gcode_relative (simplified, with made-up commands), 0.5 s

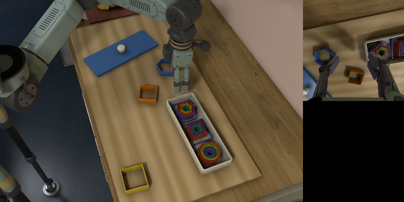R 698 -93 986, 0 0 -100, -19 -98 0, 78. Base. Camera 402 -672 1727, 21 56 -80, 94 -34 1

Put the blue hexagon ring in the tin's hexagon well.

G91 G1 X5.9 Y88.7 Z-4.6 A0.1 B0.0 C-11.7 S78.5
